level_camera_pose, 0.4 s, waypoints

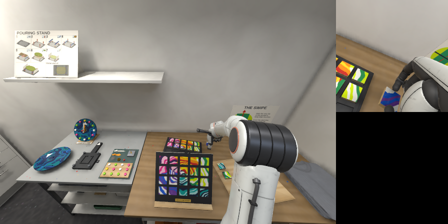R 331 674 644, 0 100 -2, 40 1 92, 22, tips 24 37 155, 24 97 157, 9 64 89, -15 61 79, -31 59 72. Base. Camera 792, 0 50 87, 100 0 0
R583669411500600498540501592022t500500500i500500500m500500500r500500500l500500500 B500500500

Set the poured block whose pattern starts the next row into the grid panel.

R569670414500600497559502581008t501509497i501491497l501500500
